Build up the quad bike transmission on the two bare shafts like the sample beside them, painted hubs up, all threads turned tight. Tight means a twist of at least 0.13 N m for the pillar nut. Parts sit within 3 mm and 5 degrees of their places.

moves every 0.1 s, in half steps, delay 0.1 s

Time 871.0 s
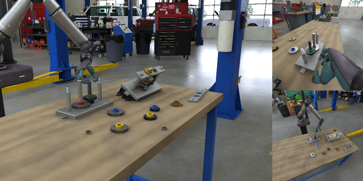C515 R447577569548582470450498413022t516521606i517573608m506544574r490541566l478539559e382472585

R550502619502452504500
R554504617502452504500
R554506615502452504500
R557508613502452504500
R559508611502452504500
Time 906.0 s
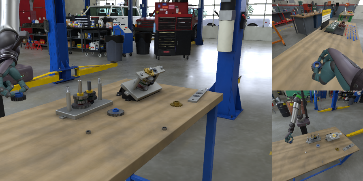C515 R401559450554581476458500409012t518527607i518564608m507545563r490542556l478542551e365461552

R386478430500528502500
R386478430500528502500
R385478432500528500500
R387480432500526500500
R387482434500524500500t500519489r500501499
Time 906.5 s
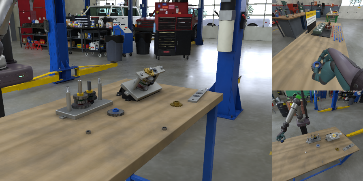C515 R378555434547581465441500419012t518527607i518564608m507545563r490542556l478542551e367464547

R399486439500522500500
R416492451498516500500
R443498467498512500500
hold
hold
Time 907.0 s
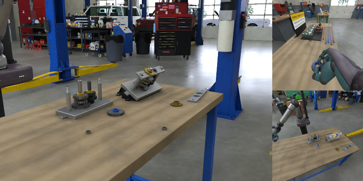C515 R359553423543581459431500428012t517528607i518564609m507545563r490543556l478542551e366466539

hold
R498498502
hold
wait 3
R500498504
hold
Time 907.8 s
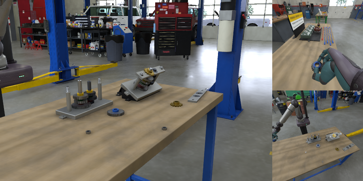C515 R359553423542581459430500428012t517528607i518564609m507545563r490543556l478542551e366466539

hold
hold
hold
B500502500
B501507500
B501514500
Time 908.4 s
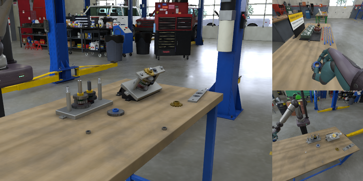C515 R359553423542581459430500428012t517528607i518564609m507545563r490543556l478542551e367466540

B502523500
B502530500
B503537500
B504543499
B504549499
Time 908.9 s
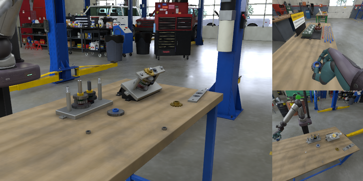C515 R369553435542581459430500428012t517528607i518564609m507545563r490543556l478542551e377466554

B504555500
B505559500
B505563500
B505566500
B505569500
